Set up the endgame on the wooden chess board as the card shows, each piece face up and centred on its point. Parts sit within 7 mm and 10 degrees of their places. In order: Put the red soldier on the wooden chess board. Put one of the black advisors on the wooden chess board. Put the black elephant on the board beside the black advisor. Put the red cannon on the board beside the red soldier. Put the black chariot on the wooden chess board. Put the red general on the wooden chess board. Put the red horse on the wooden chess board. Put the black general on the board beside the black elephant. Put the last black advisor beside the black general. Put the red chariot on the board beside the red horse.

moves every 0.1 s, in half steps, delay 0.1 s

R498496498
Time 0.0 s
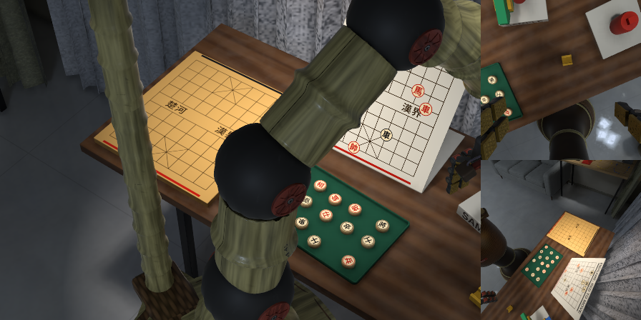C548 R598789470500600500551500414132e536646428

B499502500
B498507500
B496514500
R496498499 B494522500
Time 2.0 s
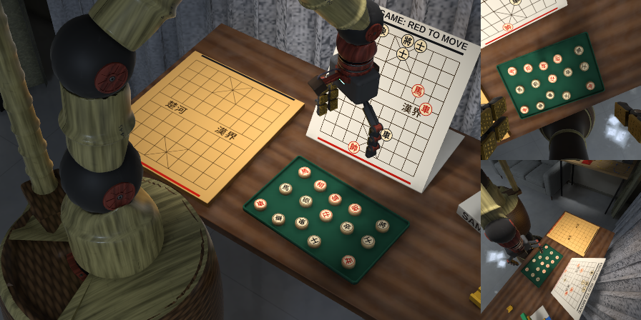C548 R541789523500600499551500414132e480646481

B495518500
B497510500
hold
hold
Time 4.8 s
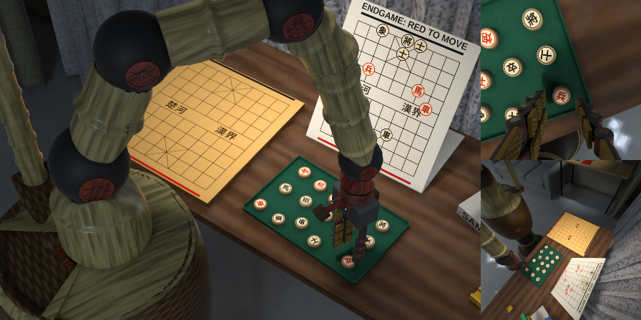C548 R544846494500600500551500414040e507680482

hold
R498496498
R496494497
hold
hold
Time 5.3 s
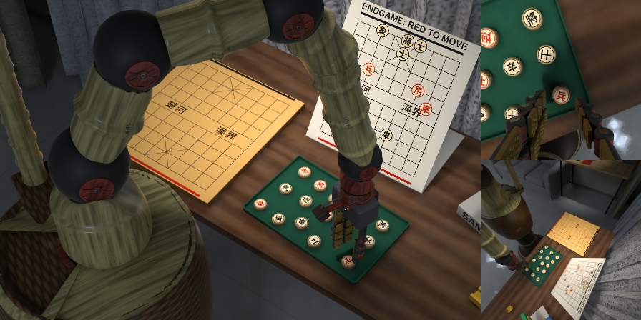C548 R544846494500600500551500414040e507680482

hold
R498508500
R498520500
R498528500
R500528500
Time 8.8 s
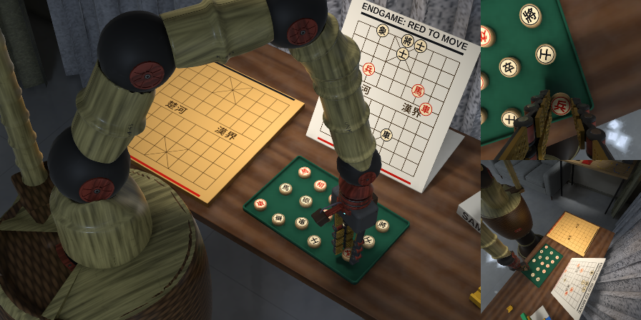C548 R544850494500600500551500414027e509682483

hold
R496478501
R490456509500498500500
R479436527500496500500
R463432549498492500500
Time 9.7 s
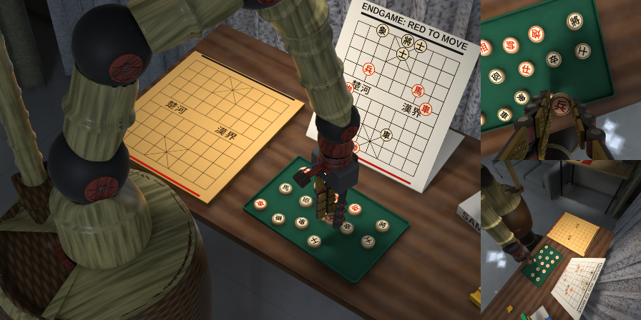C548 R533834510501600499558499418027e495669491

R421478610502482502500
R419482610502482502500
R420484612504480503500
R420486612504478503500
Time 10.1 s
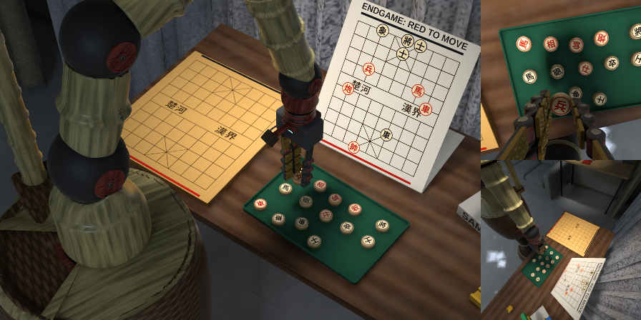C548 R517829533501600498568498426027e482665504

R421488610502478502500
R420490612502478502500
R420494612502478502500
R420496612504478503500
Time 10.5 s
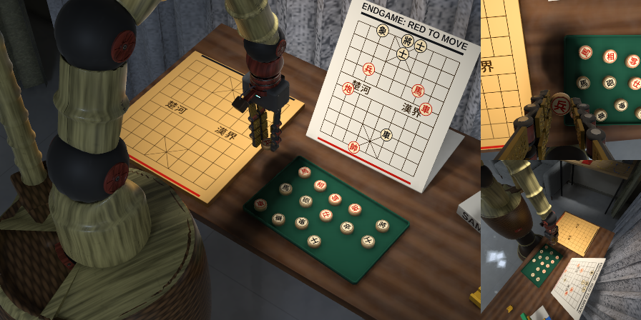C548 R501827557501600498579498438027e471666516

R419498610504480503500
R419500610504480503500
R420504612502480502500
R421510610502480502500
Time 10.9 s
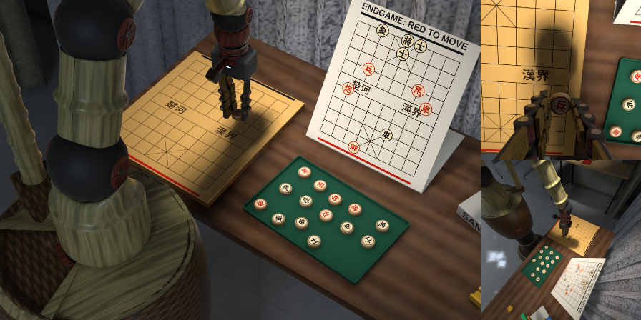C548 R484827581501600499587499451027e461669528

R421516610502482502500
R421522608502484500500
R426532605504484501500
R431542596504486503500
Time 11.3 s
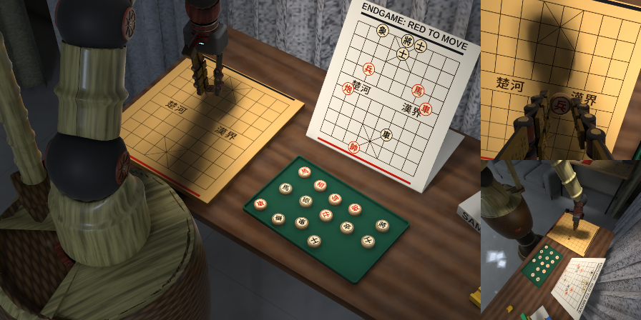C548 R468830604501600498593499463027e451679541

R443550576504490503500
R458550556504494501500
R476546533
R489534514502498500500
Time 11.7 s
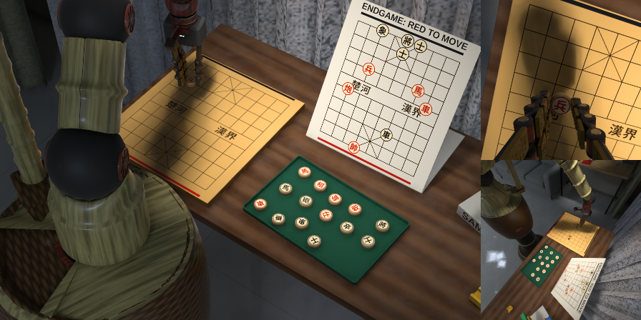C548 R456841621500600499595499470027e445693552

R495520503
R498506498
hold
hold
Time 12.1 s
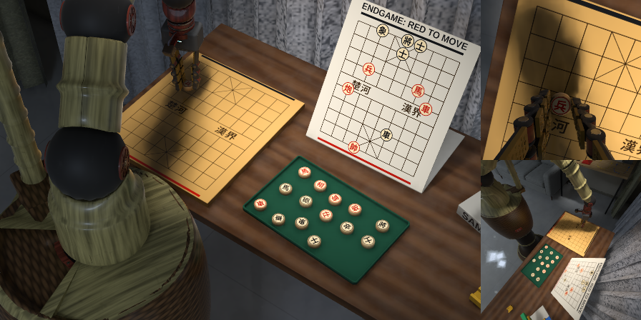C548 R454846624500600499596500471027e444698554

hold
hold
R502496498
hold
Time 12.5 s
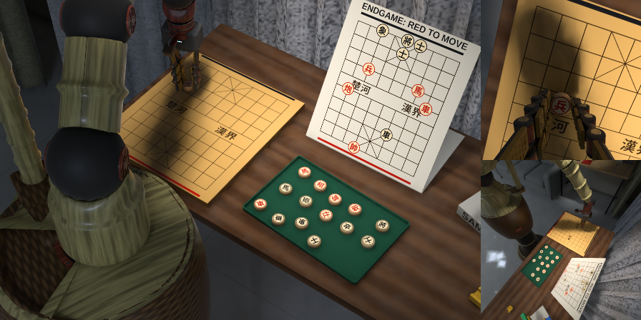C548 R454846624500600500596500471027e444698554

hold
hold
R505504497
R509514497
R507520497
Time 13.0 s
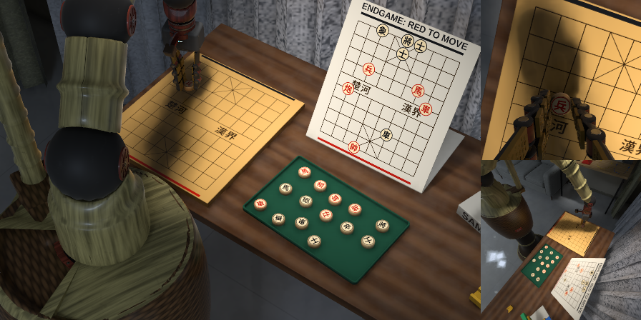C548 R455846624500600500596500471027e444698554

R500520498
R498516498502500500500
R498512498
R501508496
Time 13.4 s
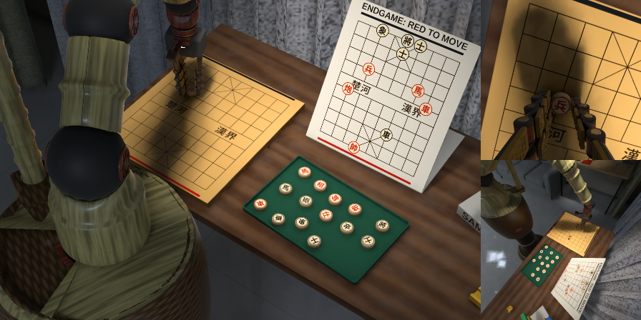C548 R456851624500600499596500471027e445702555

R500504498
R498500498
R498498498
hold
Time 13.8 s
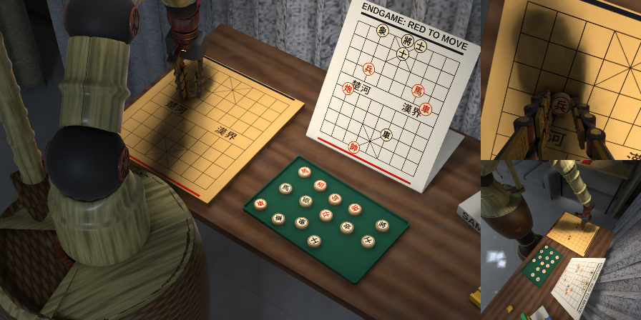C548 R456853624500600500596500471027e445703556

hold
R499498496500500500513
hold
hold
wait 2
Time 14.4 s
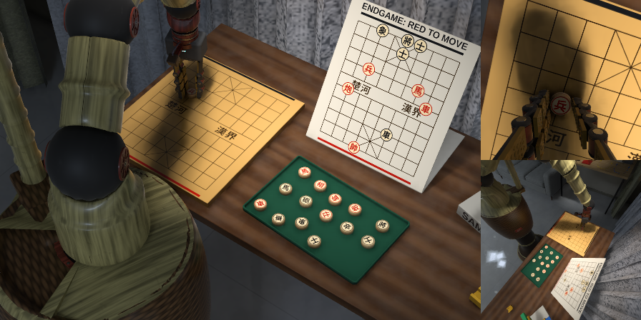C548 R456853624500600500596500471034e445703556

hold
R500484498
R500466498
R504442490
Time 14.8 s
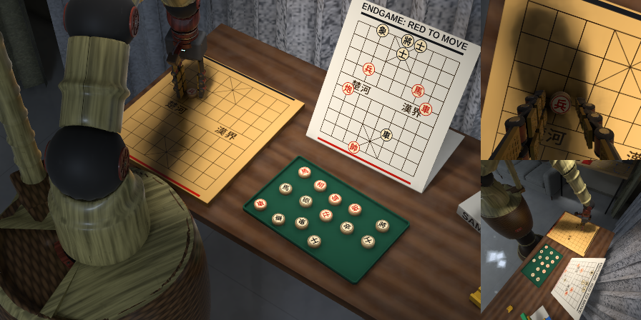C548 R456852624500600500596500471040e445703556

R513424472500502500500
R527420446500506500500
R545428414500510500500
R559446392498512500500
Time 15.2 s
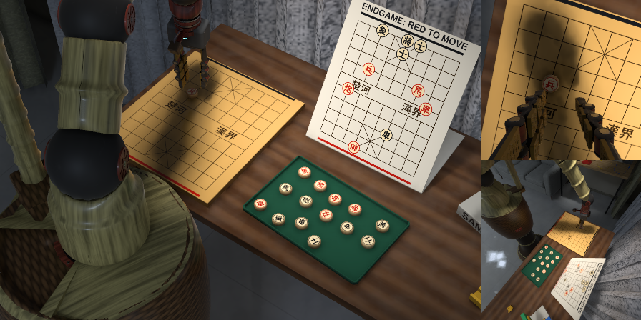C548 R460837617500600501595500468040e446690549

R566460385498512500500
R569474382498514500500
R569482380498516500500
R569486380498516500500
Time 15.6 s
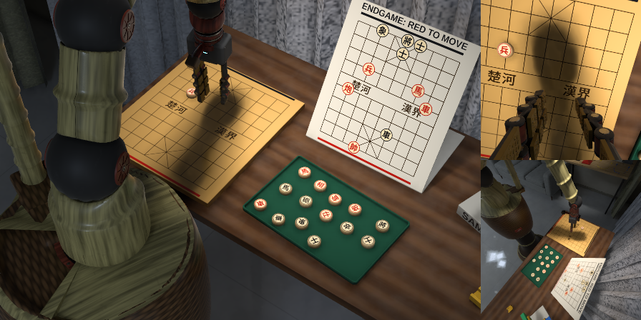C548 R474830592500600501591501459040e454675536

R570490382498516500500
R572494382498518500500
R574498383498518500500
R575500381496518499500
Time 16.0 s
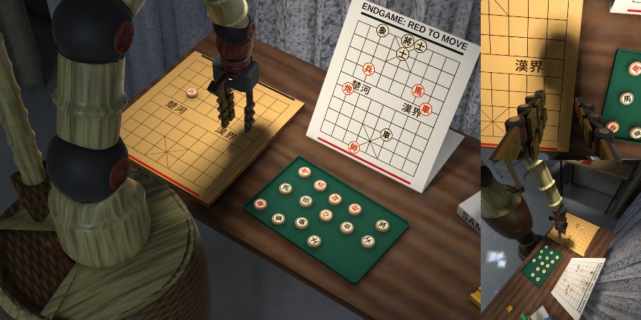C548 R489829568499600501586501448040e463668524

R575502381498518498500
R574506383498516498500
R572512382498516500500
R574516383498516500500
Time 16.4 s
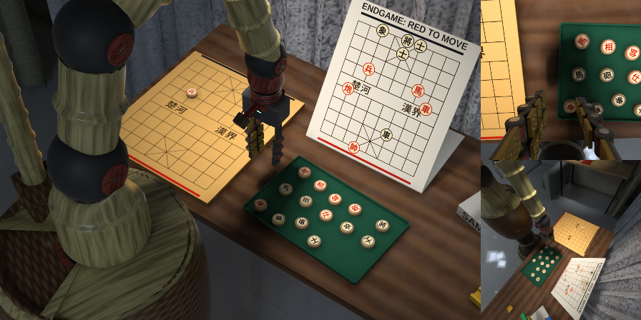C548 R504830544499600501579501438040e474665511

R574522383496516497500
R572532386496514497500
R567544394498512498500
R556552408498508498500
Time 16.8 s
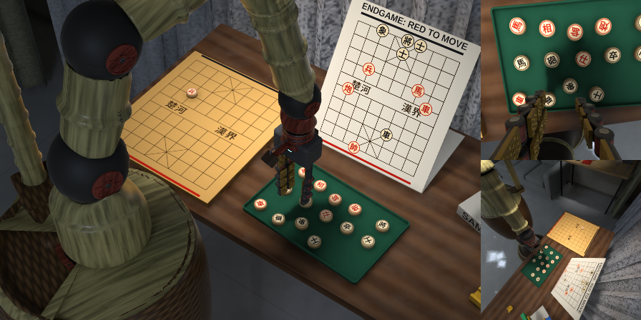C548 R519836520499600501571501430040e487668500

R540558430498506498500
R525556458498504498500
R512548478
R504530490
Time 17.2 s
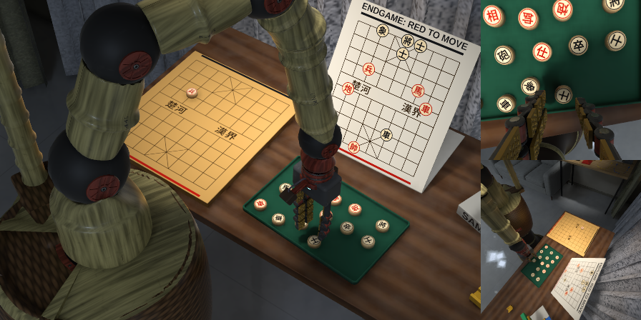C548 R527848508499600501569501427040e499677494

R500512498
hold
R498498498
hold
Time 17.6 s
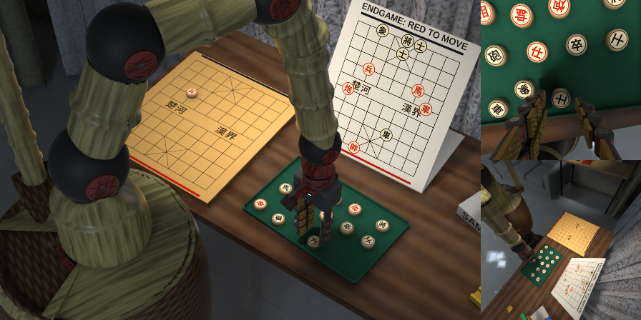C548 R527851508500600500569500427040e501681494

hold
R500508498
R500518500
R500524498
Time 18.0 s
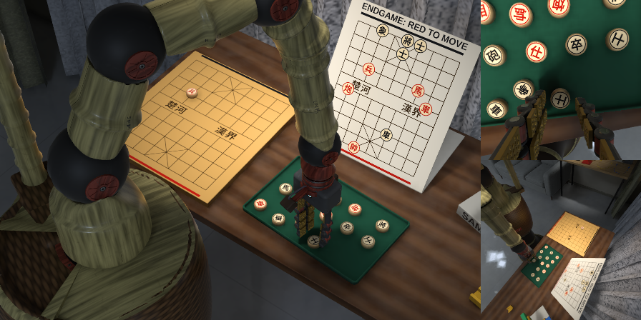C548 R527852508500600500569500427040e501681494

R502520500
R498516498
R498510498
hold
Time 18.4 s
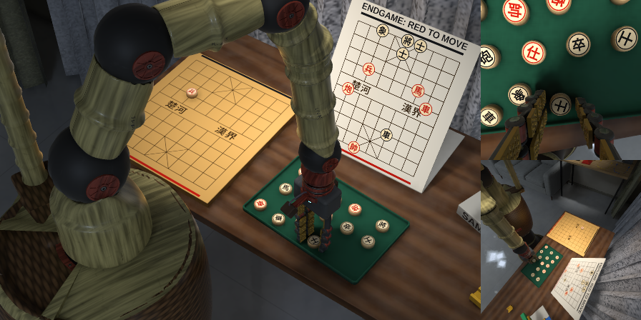C548 R527857508500600500569500427040e503686496

hold
hold
R498498498500500500460
hold
hold
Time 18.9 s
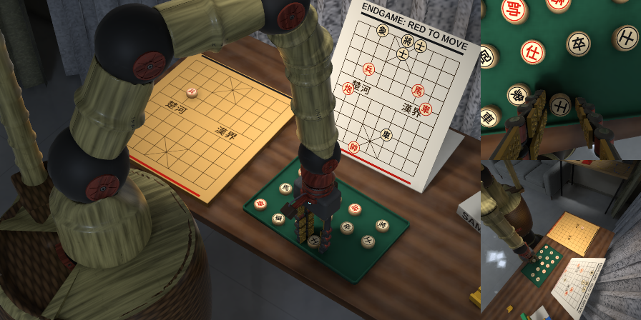C548 R527857508500600500569500427040e504687496

hold
hold
hold
hold
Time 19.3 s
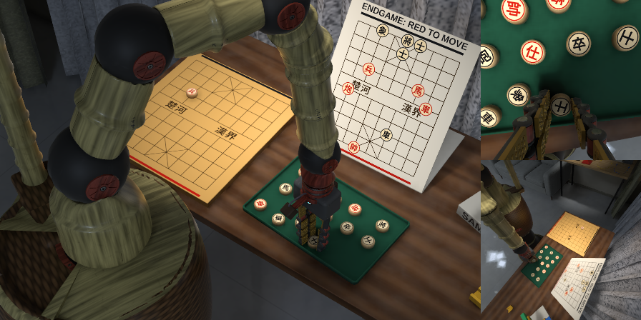C548 R527857508500600500569500427028e504687496

hold
R500492498
R500484498
R498472498
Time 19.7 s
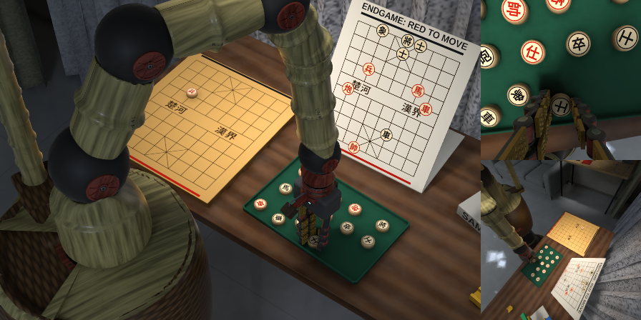C548 R527857508500600500569500427028e504686496

R498464498
R498466498
hold
hold
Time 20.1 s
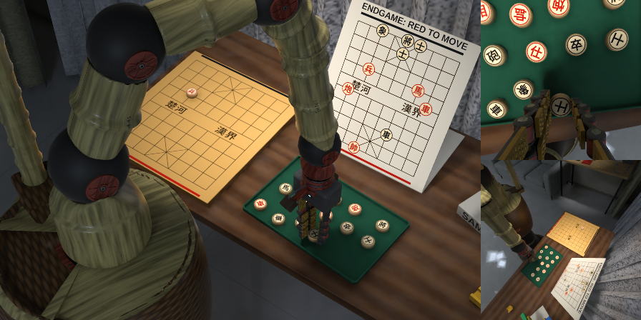C548 R527851508500600500569500427028e501681494

hold
hold
R498478502
R495456507500504500500
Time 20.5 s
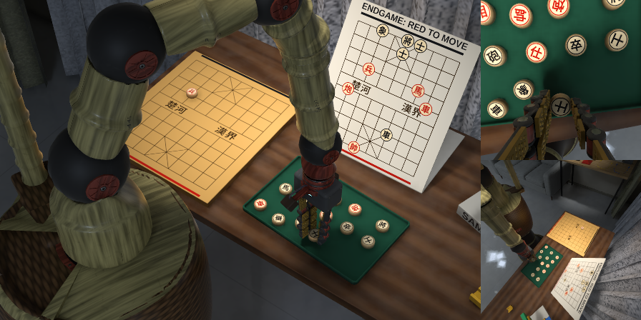C548 R527851508500600500569500427028e501681494

R487436528500508500500
R477432553500512500500
R467438586500518500500
R457450610500524502500
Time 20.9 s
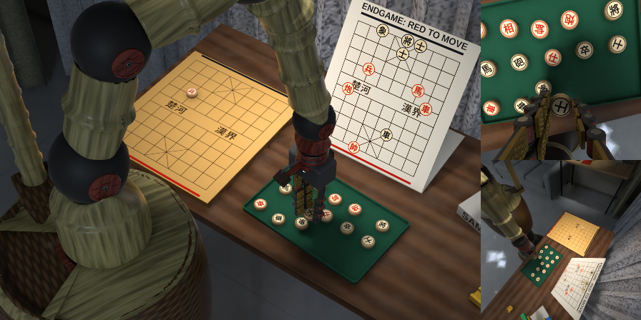C548 R524838516501600500563499423028e494672496

R451464624502528502500
R450472628502532502500
R450480628502534502500
R450486628504536501500
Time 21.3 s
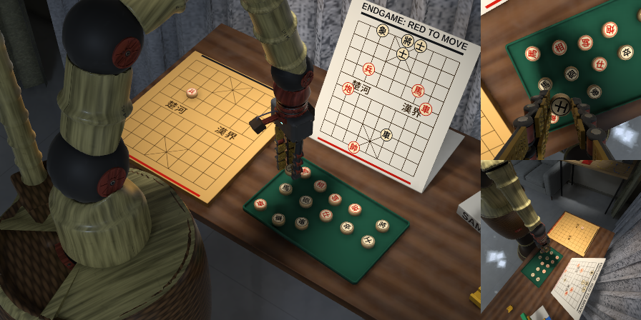C548 R514831542501600499546498411028e482668508

R450490628504536501500
R450492629504538501500
R450496629502538502500
R448500629502538502500
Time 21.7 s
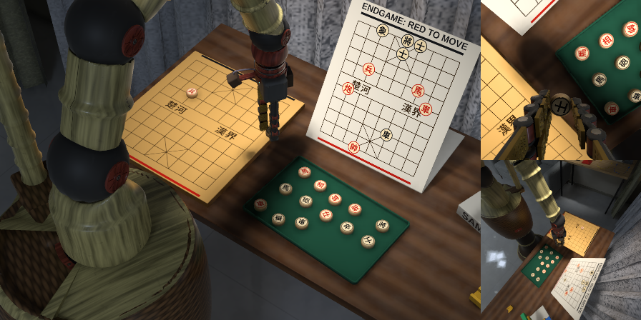C548 R504830569501600499520499402028e474671521

R450504629504536503500
R450508628504536501500
R451514626504534501500
R451520626502530500500
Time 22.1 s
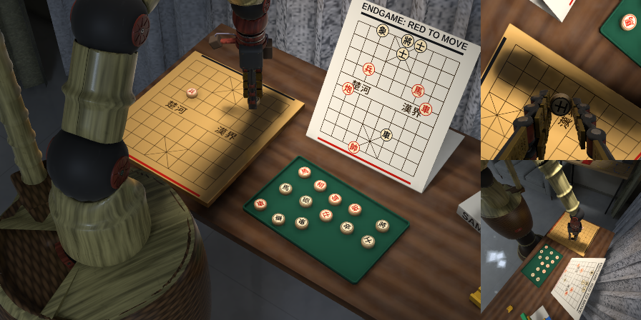C548 R494832596500600499494499400028e467679535

R454530620502528500500
R457540610504524501500
R465550587504518501500
R475552563504514501500
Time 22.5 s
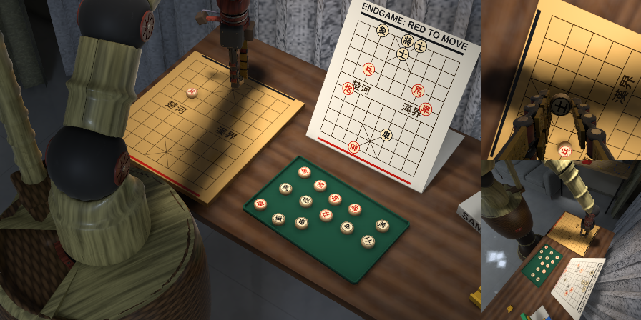C548 R485839621500600499476499403028e461693549

R486546536
R493536515
R498520502
hold
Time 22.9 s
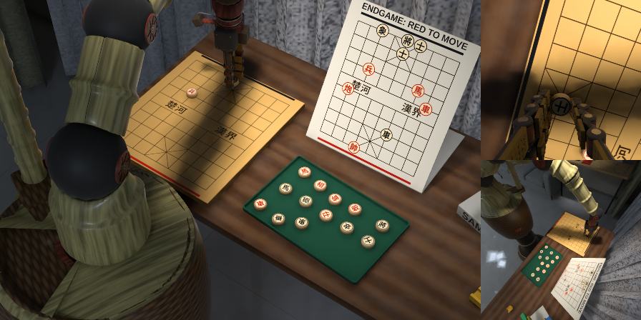C548 R482849628500600499471499404028e460705555

hold
hold
R498506498
R498512498
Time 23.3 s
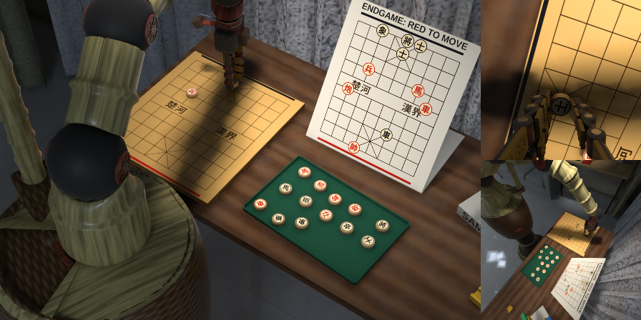C548 R482849628500600500471500404028e460706555

R499516496
R501514496
R501510496
R498504498
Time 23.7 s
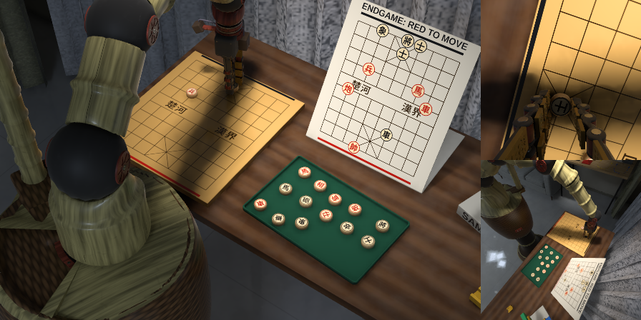C548 R482853628500600500471500404028e460709556

R498500498
hold
hold
R499498496500500500512
hold
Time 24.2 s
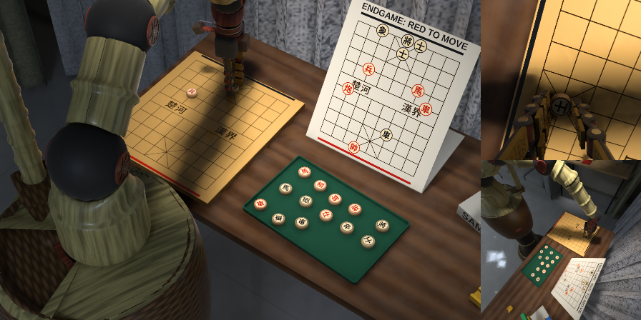C548 R482854628500600500471500404028e460710556

hold
hold
hold
hold
hold
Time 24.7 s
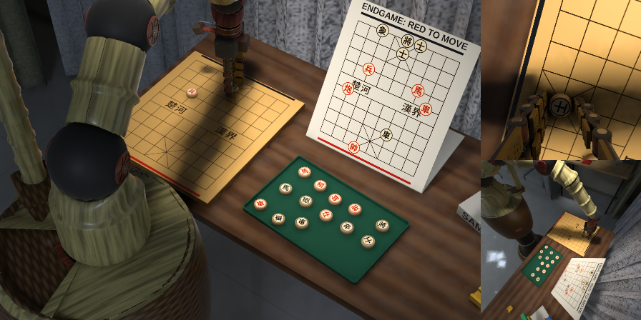C548 R482854628500600500471500404039e460710556

hold
R500486498
R500468498
R504444490
R509426473
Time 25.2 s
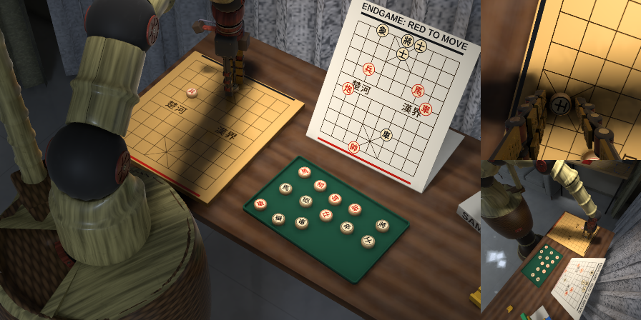C548 R482852628500600500471500404040e460708555

R517422444
R529428414
R537444391
R540460381
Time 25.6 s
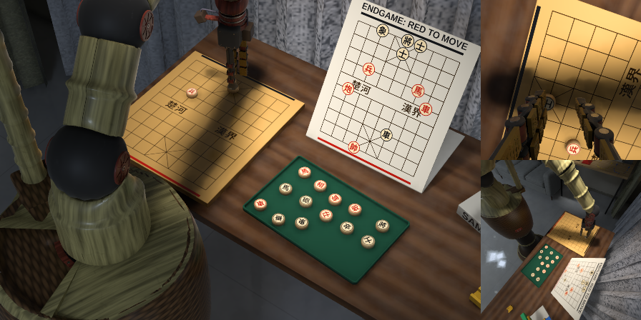C548 R486837618500600501471501404040e461692547

R543472377
R543480377
R543486375
R543490375
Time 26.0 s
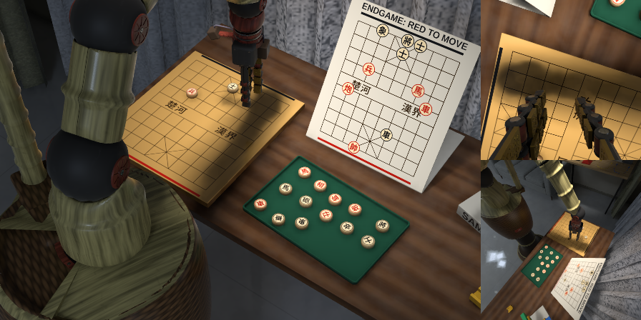C548 R495831593500600501471501404040e467678534

R544494373
R546498374
R546502374
R545506376
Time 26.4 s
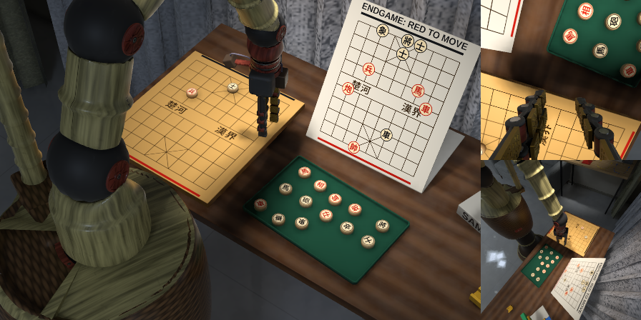C548 R504830567500600501471501404040e473670521

R543514375
R545520378498502498500
R542530381
R541544389
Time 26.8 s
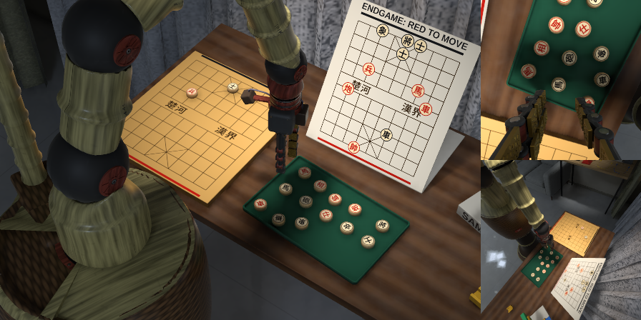C548 R513833542500600501471501404040e482668509

R532556406
R523562435
R513558462
R505548483
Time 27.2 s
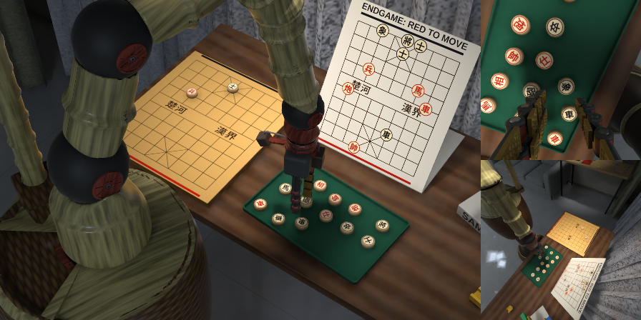C548 R520844523499600501470501404040e492675502

R503530492
hold
hold
hold
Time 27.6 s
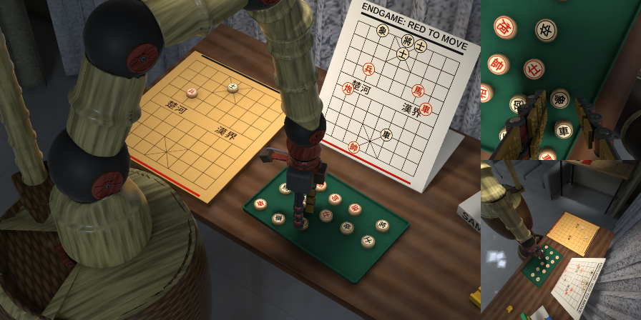C548 R521851520500600500471500404040e496681503

R500508498
R502520498
R502524498
R500520498
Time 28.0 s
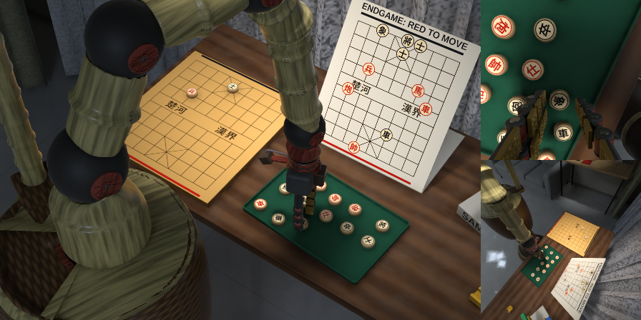C548 R521853520500600500471500404040e497683504

R498516498
R498510498
R498504498
hold
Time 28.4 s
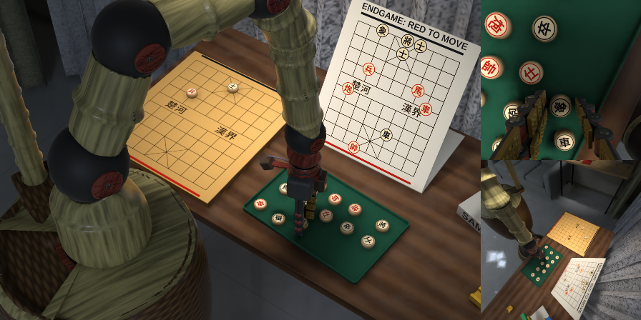C548 R521857521500600500471500404040e498687505

hold
R500496498500500500460
hold
hold
R499498496
